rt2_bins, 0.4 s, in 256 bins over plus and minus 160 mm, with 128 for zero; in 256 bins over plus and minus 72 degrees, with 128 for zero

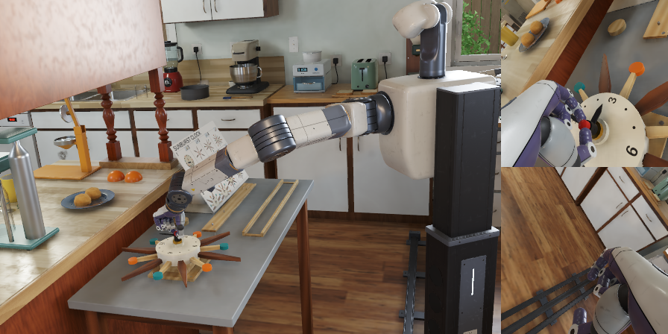R 499 -273 1016, 0 1 -100, 100 0 0, 27, tips 16 18 107, 16 76 107, 6 44 74, -10 41 66, -22 39 60. L 220 759 906, 5 1 -100, -94 -32 -5, 2, tips 18 -34 105, 19 -58 107, 6 -45 63, -10 -43 56, -22 -42 50. Base. Camera -1325 918 1593, 92 -24 -30, -28 -96 -8

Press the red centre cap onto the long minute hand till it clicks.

0 128 128 128 128 128 128 185 128 128 128 128 128 128 128 128 128 128 128 128 128 128 128 128 128 134 128 128 128 255 128 128 128 128 128 128 128 128 128 128 128 128 128 128 128 128 128 128
